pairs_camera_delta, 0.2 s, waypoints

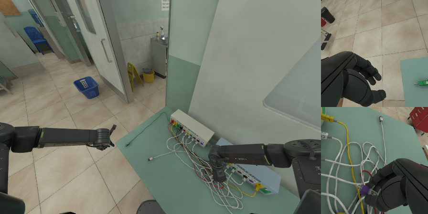R 337 402 640, 10 51 85, 25 82 -52, 8, tips 13 28 104, 20 49 105, 5 50 105, -8 35 48, -18 34 43. L -308 238 666, 29 61 74, 93 0 -36, 17, tips 13 -24 105, 20 -54 105, 5 -54 105, -8 -33 56, -18 -33 50. Base. Camera 813, 0 -70 -71

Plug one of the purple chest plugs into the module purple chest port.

R: position x=-42 y=-39 z=+37 rotation rx=+2.4 ry=-9.5 rz=-8.2 grip=-8 thumb thumb_x=+2 thumb_y=+16 thumb_z=-6 index index_x=-2 index_y=-9 index_z=-3 middle middle_x=-1 middle_y=-7 middle_z=-3 ring ring_x=+0 ring_y=+0 ring_z=+0 little little_x=+0 little_y=+0 little_z=+0 | L: position x=+0 y=+0 z=+0 grip=-1 thumb thumb_x=+0 thumb_y=+1 thumb_z=+0 middle middle_x=+0 middle_y=+0 middle_z=+0 ring ring_x=+0 ring_y=+0 ring_z=+0 little little_x=+0 little_y=+0 little_z=+0 | base forward=+0 left=+0 turn_left=+0.0
